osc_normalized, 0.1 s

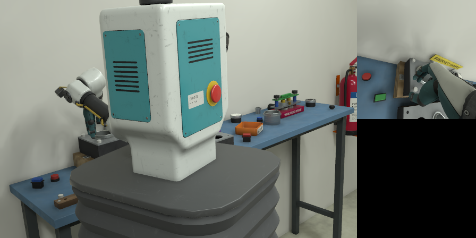R 580 -346 153, 0 0 -100, 76 -65 0, 35, tips 15 22 124, 23 72 126, 6 72 125, -10 40 66, -22 39 59. Base. Camera -483 611 535, 57 -79 -24, -82 -57 -6

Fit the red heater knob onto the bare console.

[0.087, 0.117, -0.006, 0.000, -0.004, 0.112, 0.26, 0.000, 0.000, 0.000, 0.000, 0.000, 0.000, 0.000, 0.000, 0.000, 0.000, 0.000, 0.000, 0.000, 0.000, 0.000, 0.000, 0.000, 0.000]
